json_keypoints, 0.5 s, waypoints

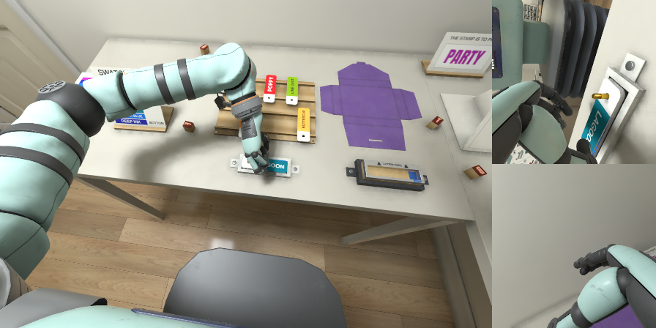R 488 -148 352, 58 70 -42, 78 -62 3, 81, tips 13 -10 103, 18 89 104, 3 90 105. L 406 2 39, -4 -54 -84, 100 1 -5, 23, tips 13 -15 90, 13 -64 92, 5 -37 62. Base. Camera 183 10 458, 44 9 -90, 13 -99 -3
{"right": {"points": [418.5, -231.8, 401.6, 448.7, -116.2, 350.0, 527.2, -179.0, 353.4], "thumb": [12.6, -10.3, 103.3], "index": [17.8, 89.0, 104.3], "middle": [3.4, 89.6, 105.3]}, "left": {"points": [410.0, 66.5, 139.8, 426.9, 1.9, 37.9, 384.4, 1.6, 39.9], "thumb": [13.5, -15.0, 90.5], "index": [13.4, -63.6, 91.6], "middle": [5.4, -36.6, 62.3]}, "base": [0.0, 0.0, 0.000]}

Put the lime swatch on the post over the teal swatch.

{"right": {"points": [418.2, -231.7, 401.7, 448.4, -116.2, 350.0, 526.9, -179.0, 353.5]}, "left": {"points": [469.5, 39.0, 154.7, 521.4, -6.2, 54.1, 486.5, -30.6, 56.0], "thumb": [13.5, -14.9, 90.5], "index": [12.9, -63.5, 91.6], "middle": [5.4, -36.6, 62.4]}, "base": [0.1, 0.0, 0.000]}
